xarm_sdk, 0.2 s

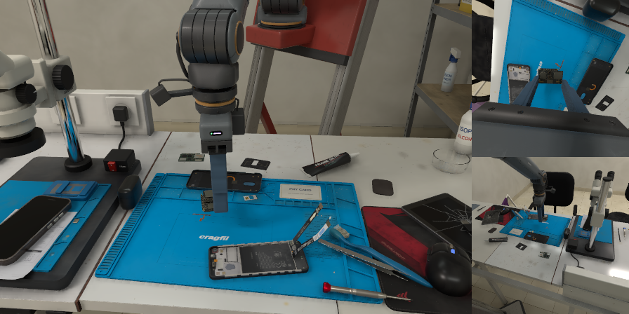R 620 425 72, -1 -1 -100, -60 -80 1, 60. Camera 945 882 452, -54 -69 -48, -78 63 -2
arm.set_servo_cartesian([619.9, 425.1, 71.8, 179.3, 0.4, -36.6])
arm.set_gripper_position(401)

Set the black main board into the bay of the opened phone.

arm.set_servo_cartesian([633.7, 443.2, 69.3, 179.8, 0.4, -39.8])
arm.set_gripper_position(385)
